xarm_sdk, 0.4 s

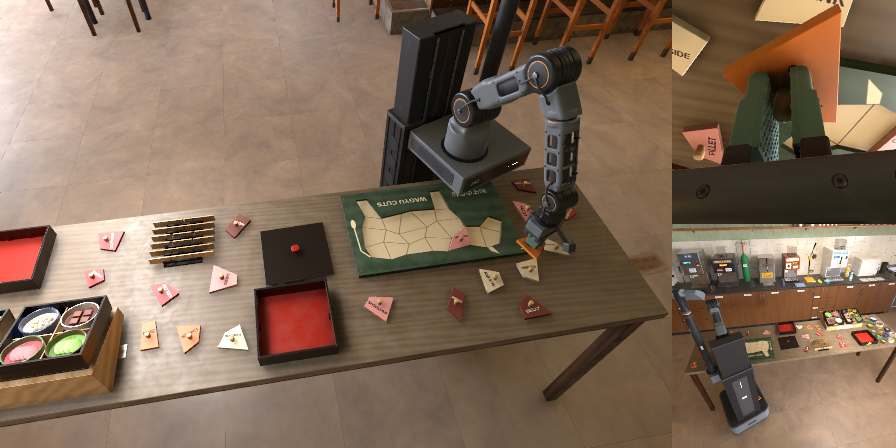R 441 -29 77, 0 0 -100, 1 -100 0, 12. Base. Camera 843 -962 1148, -55 32 -77, 51 86 0
arm.set_servo_cartesian([441.4, -28.6, 77.0, -179.7, 0.0, 0.8])
arm.set_gripper_position(112)
base.move(0.0, 0.0, 0.0)

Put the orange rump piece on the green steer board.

arm.set_servo_cartesian([401.4, -108.5, 76.6, -180.2, 0.3, -28.0])
arm.set_gripper_position(0)
